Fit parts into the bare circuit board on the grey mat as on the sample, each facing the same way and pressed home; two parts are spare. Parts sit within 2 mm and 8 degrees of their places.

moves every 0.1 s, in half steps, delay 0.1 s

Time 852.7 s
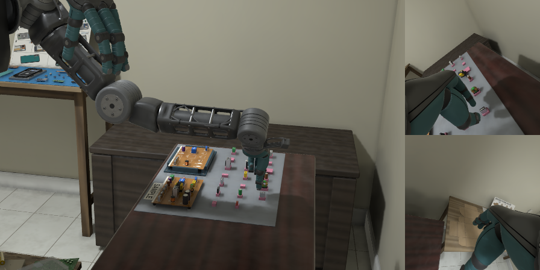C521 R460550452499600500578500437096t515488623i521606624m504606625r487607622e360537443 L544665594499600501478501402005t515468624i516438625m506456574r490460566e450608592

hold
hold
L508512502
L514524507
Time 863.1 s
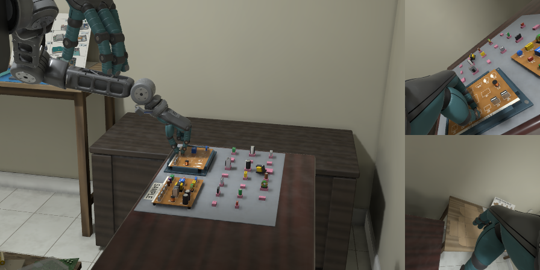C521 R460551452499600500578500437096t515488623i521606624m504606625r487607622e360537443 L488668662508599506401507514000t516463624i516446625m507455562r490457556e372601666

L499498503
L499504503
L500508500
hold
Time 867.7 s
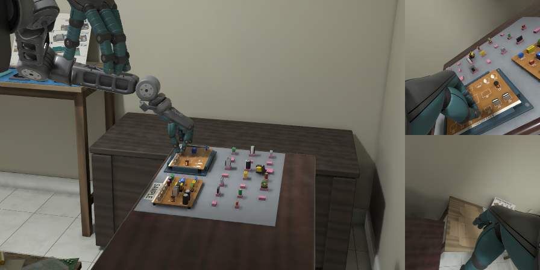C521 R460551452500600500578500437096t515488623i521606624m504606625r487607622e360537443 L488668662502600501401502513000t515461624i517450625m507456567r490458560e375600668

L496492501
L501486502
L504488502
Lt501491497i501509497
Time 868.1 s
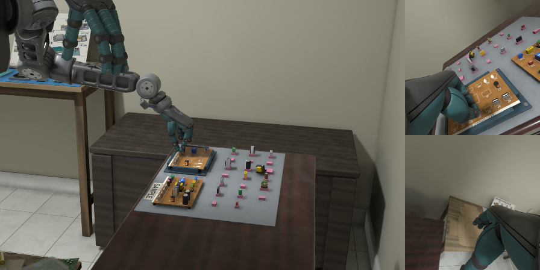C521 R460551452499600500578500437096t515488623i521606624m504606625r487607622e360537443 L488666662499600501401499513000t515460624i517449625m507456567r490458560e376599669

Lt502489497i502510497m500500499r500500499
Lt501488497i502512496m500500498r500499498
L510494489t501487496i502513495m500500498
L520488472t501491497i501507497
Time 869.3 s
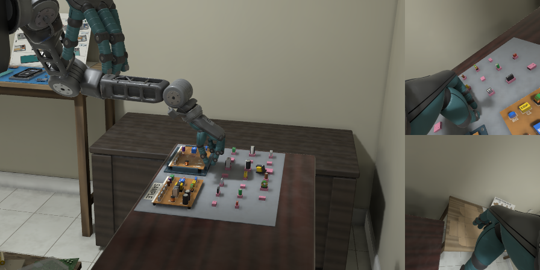C521 R460551452499600500578500437096t515488623i521606624m504606625r487607622e360537443 L513664627500600501402499520002t515466624i516442626m507456573r490459564e404610661

L520510472t500500501
hold
Lt500499500
hold
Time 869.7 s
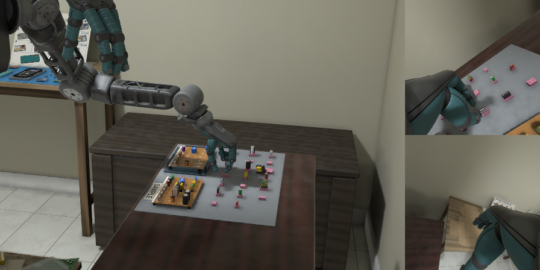C521 R460551452499600500578500437096t515488623i521606624m504606625r487607622e360537443 L519665619500600501402500521006t515469625i516438625m507456574r490460566e411612657

hold
L503510493
L506522484
L505526485
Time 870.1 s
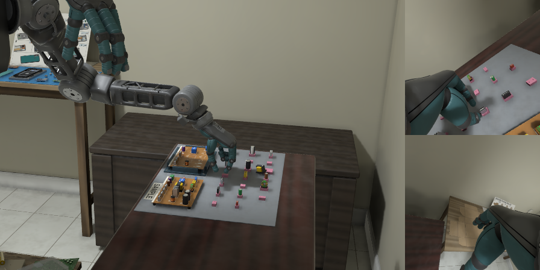C521 R460551452499600500578500437096t515488623i521606624m504606625r487607622e360537443 L519666619500600501402500521006t515468624i516438625m507456574r490460566e411613656

L503524493t501498500i500501500
L500520500t500496500i500504500
L500512500t500496500
L500504500t500496500i500504500
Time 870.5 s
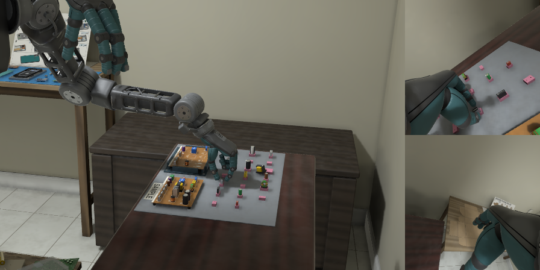C521 R460551452499600500578500437096t515488623i521606624m504606625r487607622e360537443 L519671617500600501402500521004t515466624i516439625m507456574r490460566e412614654

L500502500t500496500i500505500
Lt500496500i500505500
Lt500501500i500503500
Lt501496498i501505498m500500499
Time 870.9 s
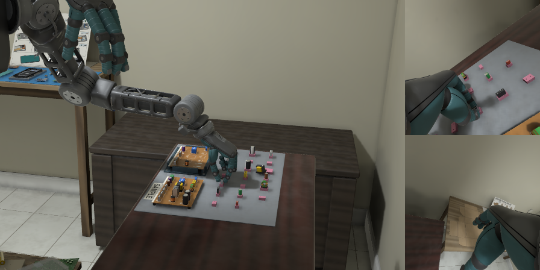C521 R460551452499600500578500437096t515488623i521606624m504606625r487607622e360537443 L519672617500600501402500521000t515463625i516443626m507456574r490460566e412614654

L500492500t501491497i502508497m500500497r500500497
L498480501t501490497i501507497
L492466513i501508497m500500497r500500497
L478458529m500500497r500500497
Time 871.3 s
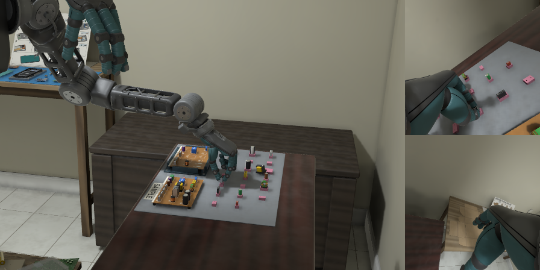C521 R460551452499600500578500437096t515488623i521606624m504606625r487607622e360537443 L519670617500600500402500521000t515462624i517444626m507456572r490460564e411614655

L454462557501498497500m500500497
L431472584499496496500m500500497r500500497
L411484601498494497500
L407492609498494497500m500500497r500499497
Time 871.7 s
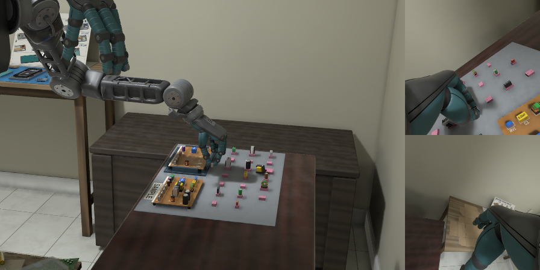C521 R460550452499600500578500437096t515488623i521606624m504606625r487607622e360537443 L510662629502600500402502519000t515462624i516444625m507456569r490459560e400610662

L413498605499494496500
L422504597499494496500
L442514572499496496500m500500497r500499498
L467526541e464494493
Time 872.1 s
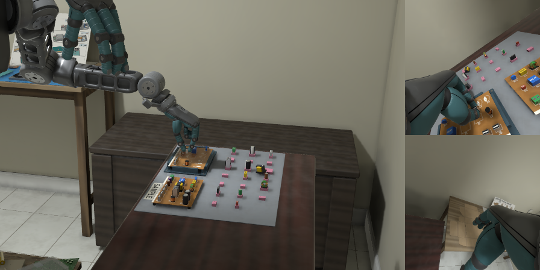C521 R460551452499600500578500437096t515488623i521606624m504606625r487607622e360537443 L491661651505600500401505515000t515462624i516444625m507456566r490459558e377601668

L487528516e485516481
L497526502e496522479
L500516500e500516486
L500508500
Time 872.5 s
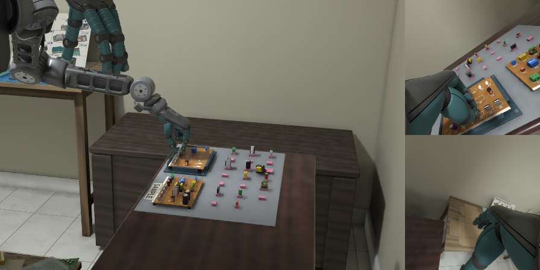C521 R460551452499600500578500437096t515488623i521606624m504606625r487607622e360537443 L487667656506600499401506515000t515462624i516444625m507456563r490458556e372602665

hold
hold
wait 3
L503498501
hold
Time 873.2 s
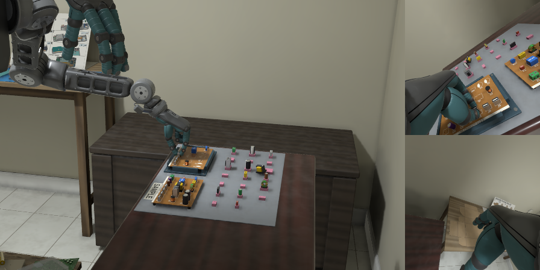C521 R460551452499600500578500437096t515488623i521606624m504606625r487607622e360537443 L487668656506600500401506515000t515462624i516444625m507456563r490458556e372603664

hold
hold
L499504498501500502500
L500506500502500503500
L500506500502500503500
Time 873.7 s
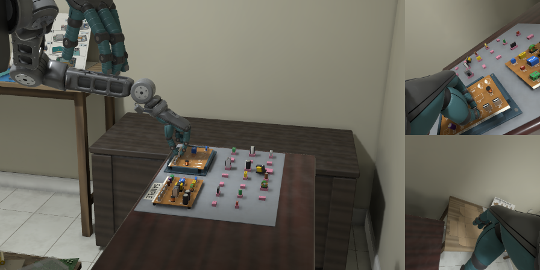C521 R460551452499600500578500437096t515488623i521606624m504606625r487607622e360537443 L487668657506600500401506515000t515462624i516444625m507456563r490458556e372603664

L500506500
L500506500
L500506500
hold
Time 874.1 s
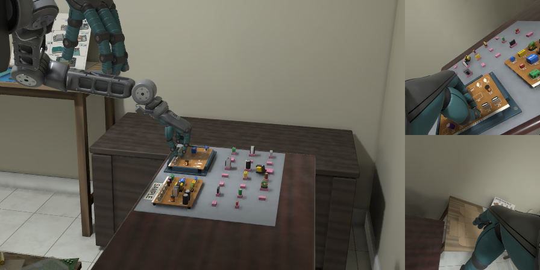C521 R460551452499600500578500437096t515488623i521606624m504606625r487607622e360537443 L487669657504600501401504515000t515462624i516445625m507456563r490458556e373603664

hold
L497498499
L497494499
L497496499501502497500
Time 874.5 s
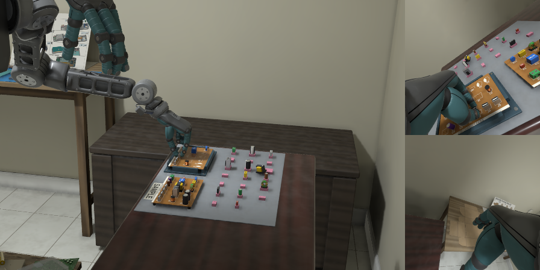C521 R460551452499600500578500437096t515488623i521606624m504606625r487607622e360537443 L487669657504600501401504515000t515462624i516445625m507456563r490458556e373603664

L497498499502502496500
L497504499
L500508500
hold
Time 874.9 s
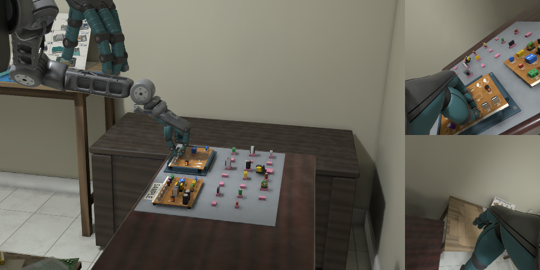C521 R460551452499600500578500437096t515488623i521606624m504606625r487607622e360537443 L486668656506600502401506516000t515462624i516445625m507456563r490458556e372603664

hold
hold
hold
L500502500t501496499i501504499
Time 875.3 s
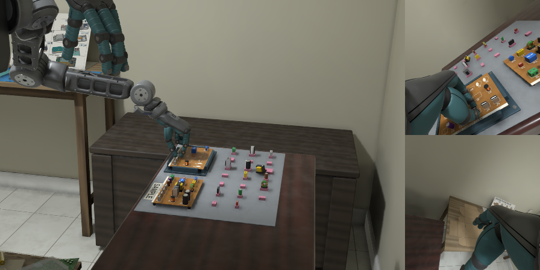C521 R460551452499600500578500437096t515488623i521606624m504606625r487607622e360537443 L486669656506600502401506516000t515462624i516445625m507456563r490458556e372603664

L500504500t500499500i500501500
L500504500t500502500i500498500
Lt500504500i499497500
hold
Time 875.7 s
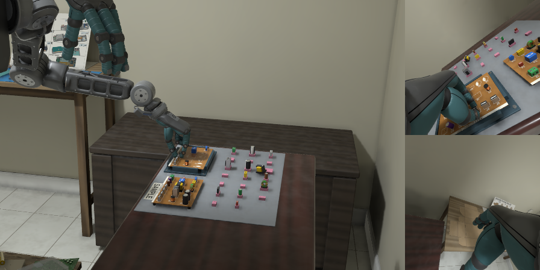C521 R460551452499600500578500437096t515488623i521606624m504606625r487607622e360537443 L487669657506600502401506516000t515463624i516444626m507456563r490458556e372603664

Lt500502500
L499498498i500498500m500500502r500501504
L499484498m500501507r500502506
L500470500m500500506r500502507
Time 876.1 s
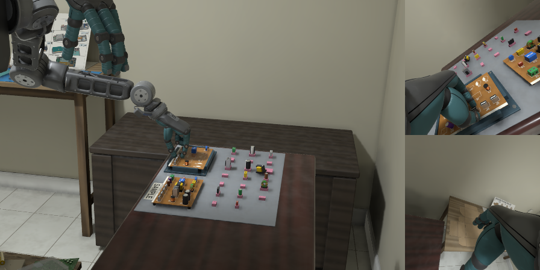C521 R460551452499600500578500437096t515488623i521606624m504606625r487607622e360537443 L486670656506600502401506516003t515466624i516441626m507456564r490458557e372604664

L504476502499496506500m500500503r500501506
L504490502499492513500t500495500i500506500m499500506r500500504
L503500501498494511500
L502504499i501506500r500500501
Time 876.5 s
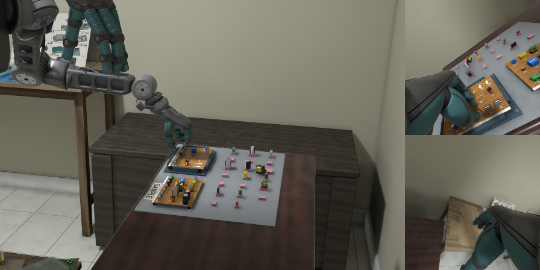C521 R460551452499600500578500437096t515488623i521606624m504606625r487607622e360537443 L487665657502600501401501513002t515465624i516441626m507456570r490460565e373603665

Lt500496500i501506499m500500501
Lt500496500
Lt500496500
Lt500497499i500504499
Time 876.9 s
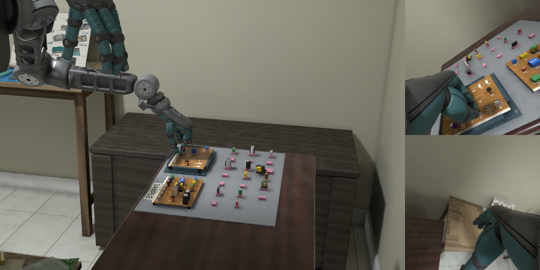C521 R460551452499600500578500437096t515488623i521606624m504606625r487607622e360537443 L487666656500600501401500512000t515460625i517448626m506457574r490460566e374603665

Lt501495498i501506498m500500497r500499498
L500502500r500500497
L500506500m500500497r500500497
L497516499m500500497r500500497
L490526499m500500497
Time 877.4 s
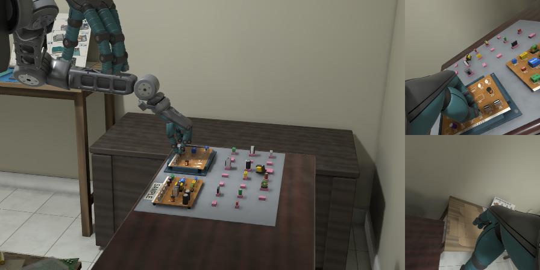C521 R460551452499600500578500437096t515488623i521606624m504606625r487607622e360537443 L487666656500600501401500512000t515460624i517449625m506457572r490460563e375603665

L487530499t501494498i501507498
L481538500t501488496i502511496m500500498r500499498
L481538500m500500497r500499498
Li502511496r500499497
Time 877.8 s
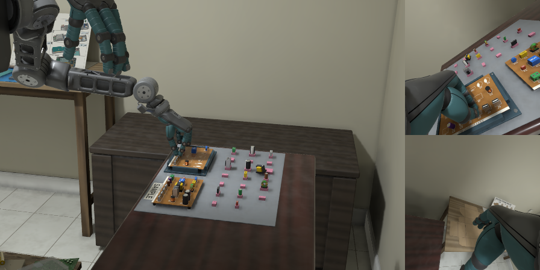C521 R460551452500600500578500437096t515488623i521606624m504606625r487607622e360537443 L487668656502600501401502512000t515460624i517450625m506457568r490459561e373604664

Lt501487496i501511496m500500497
Lt501490497i501508497m500499498r500499498
L483532499t501492498i501506498m500499500r499500500
L491510501
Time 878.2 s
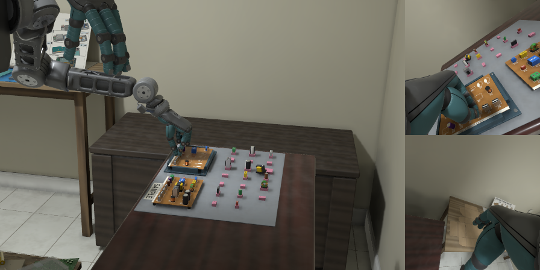C521 R460551452500600500578500437096t515488623i521606624m504606625r487607622e360537443 L487668656502600500401502512000t515461624i517451625m506456565r490458558e373604664

L498486501m500500502r500501502
L503484501t501489497i501508497
Lt501493498i500503499m500501503r501500502
L503496501t501491498i500506498r500500502
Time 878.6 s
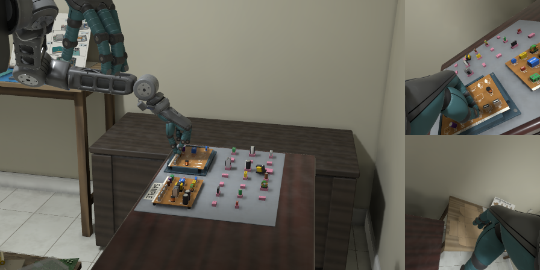C521 R460551452499600500578500437096t515488623i521606624m504606625r487607622e360537443 L487666656500600501401499512000t515460625i517450625m506456567r490459559e375603665

Lt501488496i501510496m500500501r500500501
Lt502487496i502511496m500499498r500500499
Li502512496r500499497
Lt502485495i502513495m500500497
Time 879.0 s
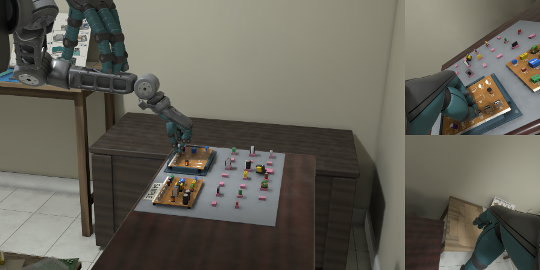C521 R460550452499600500578500437096t515488623i521606624m504606625r487607622e360537443 L487665657500600501401500512000t514459625i517449625m506456568r490459560e375603665

Lt501493498i501506498m500500497r500499497
Lt501498499i500498500m500500501r500501501
Lt501498499m500501505r500502504
Lm500501507r500502506
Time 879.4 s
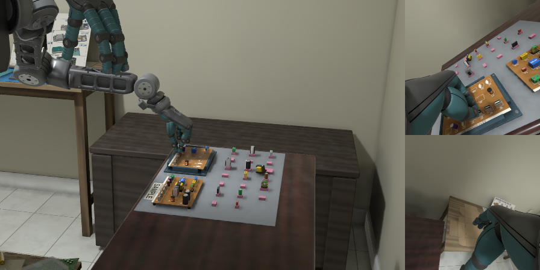C521 R460551452499600500578500437096t515488623i521606624m504606625r487607622e360537443 L487665656500600501401500512000t514460625i517450625m506456565r490458557e374603665

Lm500500506r500501505
Lr500500504
Lm500500502
Li500499500
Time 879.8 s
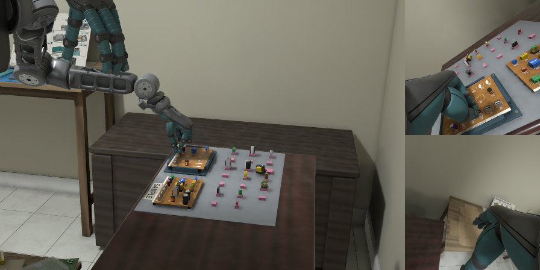C521 R460551452499600500578500437096t515488623i521606624m504606625r487607622e360537443 L487665656500600501401500512000t514461625i517450625m506456572r490460564e374603665

Lm500500501r500500501
hold
Li500498500
L504496492
L512490478500502500500
L524488456
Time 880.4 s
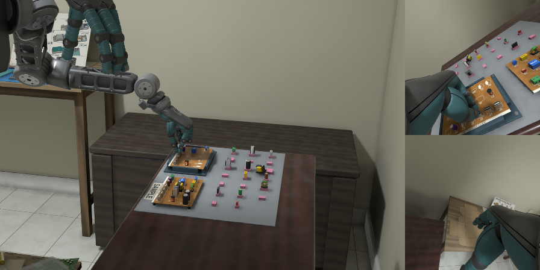C521 R460551452499600500578500437096t515488623i521606624m504606625r487607622e360537443 L488665655500600501401499512000t514461625i517450625m506456574r490460566e375603665

L538492427500504500500
L550496405500506500500t501497499i500497501
L558498395500506500500t500501499i499494501
L560498394500506500500t501506500i499490501
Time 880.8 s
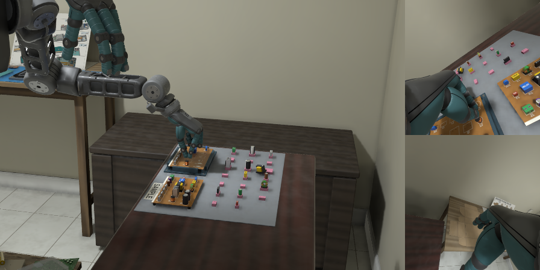C521 R460551452499600500578500437096t515488623i521606624m504606625r487607622e360537443 L496663639500600501401500515000t514461625i517448626m506456574r490460566e383608662

L558498392500506500500t501508500i499490500
L557500393500506500500
L555504397t500502500i499495499
L547506412500504500500
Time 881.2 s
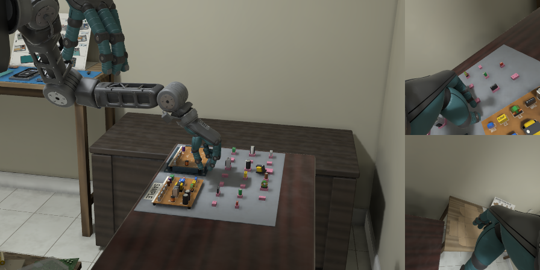C521 R460551452499600500578500437096t515488623i521606624m504606625r487607622e360537443 L509663615499600501402499519005t515468624i516440626m506456574r490460566e400616655

L533510438
L519510466499502498500
L506506487499502498500
hold
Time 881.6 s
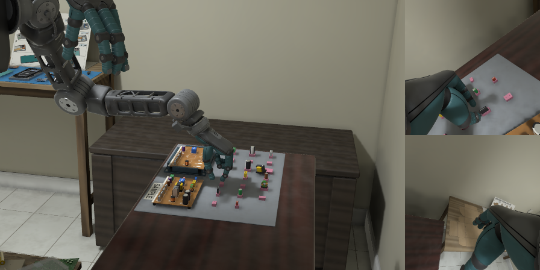C521 R460551452499600500578500437096t515488623i521606624m504606625r487607622e360537443 L516665604500600501402500522005t515468625i516439626m506456574r490460566e410619647

Lt500499500
hold
L502506496
L505518489
L507524486
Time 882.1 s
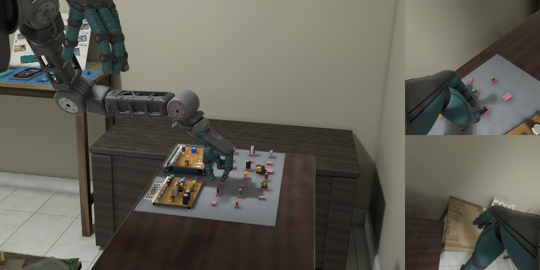C521 R460551452499600500578500437096t515488623i521606624m504606625r487607622e360537443 L516666603500600501402500522004t515467625i516439626m506456574r490460566e410619647

L503524491
L501520497t500495500i500506500
L500514500
L500508500t500495500i501507500
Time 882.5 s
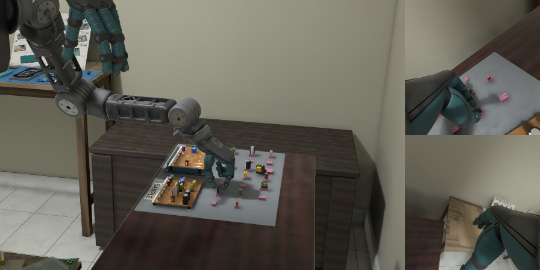C521 R460551452499600500578500437096t515488623i521606624m504606625r487607622e360537443 L516671601500600501402500522003t515466625i516439626m506456574r490460566e411620645

Lt500495500i501506499
Lt500498499
Lt501495498i501506498
Lt501490496i502510496m500500497r500500497
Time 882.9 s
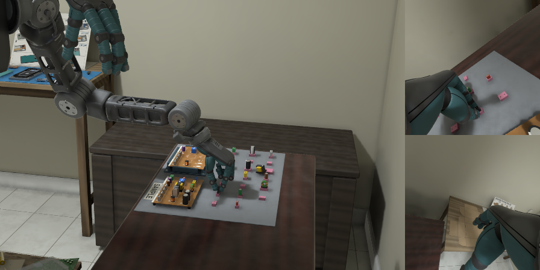C521 R460551452499600500578500437096t515488623i521606624m504606625r487607622e360537443 L516672601500600501402500522000t515462625i516445626m506456574r490460566e411620644

L500496500
L500484500m500500497r500500497
L498474508m500500497r500500497
L494470528m500500497
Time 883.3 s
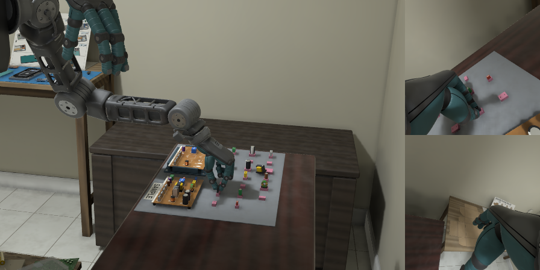C521 R460551452499600500578500437096t515488623i521606624m504606625r487607622e360537443 L516670601500600501402500522000t515461624i517446626m506456571r490460563e411620645

L487476556501498497500m500500497r500500497
L478486594499494496500
L471494620498494494500m500500497r500499497
L467498632497494492500
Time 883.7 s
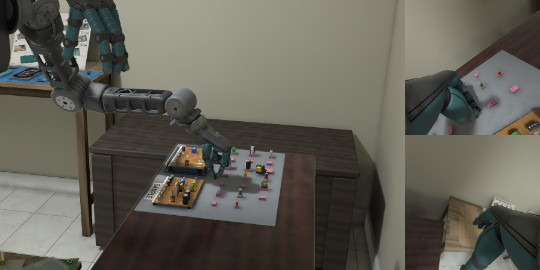C521 R460550452499600500578500437096t515488623i521606624m504606625r487607622e360537443 L514665613502600501402502520000t515461624i517446626m506456567r490460559e405617651

L468500633497494492500
L469504628498494494500t502492497i501509497m500500497r500499498
L474508610500494493500
L482510579
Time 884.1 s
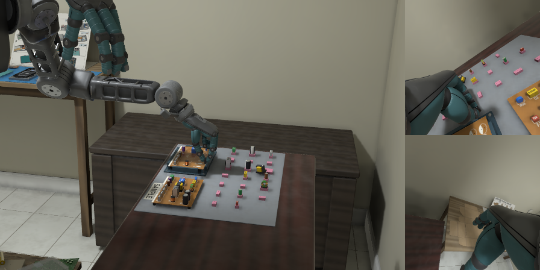C521 R460551452499600500578500437096t515488623i521606624m504606625r487607622e360537443 L507665642507600499401507516000t515461624i517446626m506456565r490458557e392610662

L490510543
L497504517
L501502504
hold
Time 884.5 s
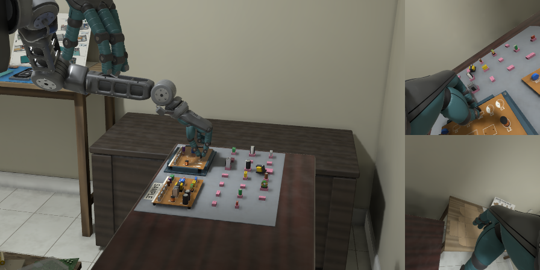C521 R460551452499600500578500437096t515488623i521606624m504606625r487607622e360537443 L504667653509600499401509514000t515461624i517446626m506456563r490458556e388606665

hold
hold
L500504500501500504500
L502506499501502509500
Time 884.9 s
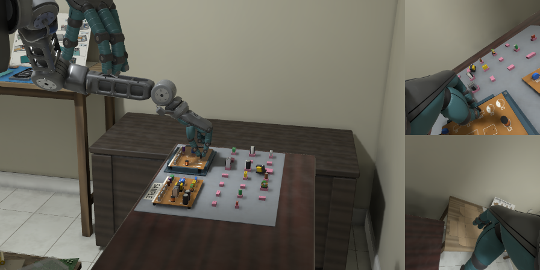C521 R460551452499600500578500437096t515488623i521606624m504606625r487607622e360537443 L504667653509600499401509514000t515461624i517446626m506456563r490458556e388606665

L502506499
L501506502501502502500
L498508501
hold
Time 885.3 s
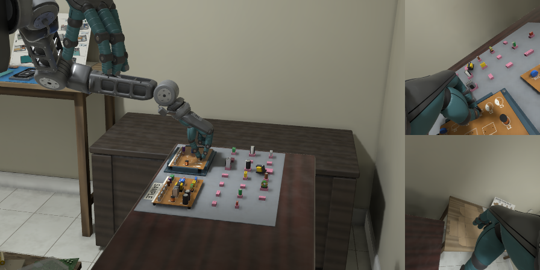C521 R460551452499600500578500437096t515488623i521606624m504606625r487607622e360537443 L504668653505600500401505516000t515461624i517446626m506456563r490458556e390606666

L502502499
hold
hold
hold
